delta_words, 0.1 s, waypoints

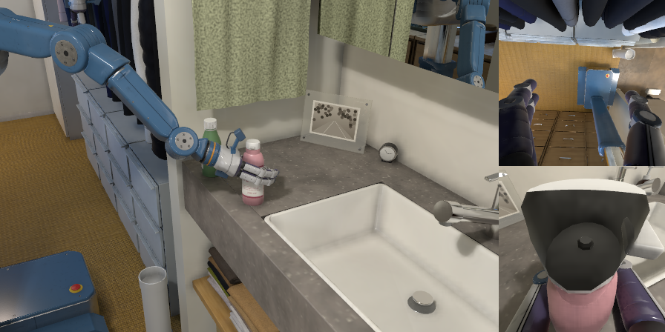R 56 567 1065, 91 40 9, 12 -4 -99, 0, tips 0 3 140, 12 3 144, -12 3 144. L -602 385 1788, 0 100 0, 47 0 -89, 126, tips 0 75 145, 12 -74 147, -12 -74 147. Camera 1495, 0 45 89, 100 0 0

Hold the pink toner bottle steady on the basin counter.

R right 0 tipright 1t500484503i500513502m500513502 L right 0
